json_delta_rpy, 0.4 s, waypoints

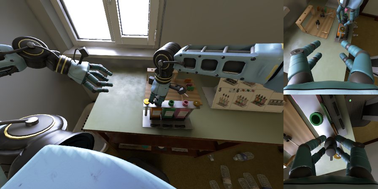R 398 85 161, 0 0 -100, -100 6 0, 21, tips 19 -18 131, 19 19 131, -19 19 131, -19 -19 131. L 329 301 251, 48 -60 -64, -78 -63 0, 50, tips 19 33 131, 19 -33 131, -19 -33 131, -19 33 131. Base. Camera 121 36 532, 57 28 -77, 44 -90 0

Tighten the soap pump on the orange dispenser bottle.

{"right": {"position": {"x": 0.1, "y": -0.1, "z": -0.9}, "rotation": {"roll": -0.1, "pitch": 0.0, "yaw": -41.3}, "grip": 0.06, "thumb": {"thumb_x": 0.0, "thumb_y": 7.5, "thumb_z": 0.0}, "index": {"index_x": 0.0, "index_y": -7.4, "index_z": 0.0}, "middle": {"middle_x": 0.0, "middle_y": -7.3, "middle_z": 0.0}, "ring": {"ring_x": 0.0, "ring_y": 7.4, "ring_z": 0.0}}, "left": {"position": {"x": 0.1, "y": -0.2, "z": -0.1}, "thumb": {"thumb_x": 0.0, "thumb_y": -0.5, "thumb_z": 0.0}, "index": {"index_x": 0.0, "index_y": -0.3, "index_z": 0.0}, "middle": {"middle_x": 0.0, "middle_y": -0.8, "middle_z": 0.0}, "ring": {"ring_x": 0.0, "ring_y": 0.3, "ring_z": -0.1}}}
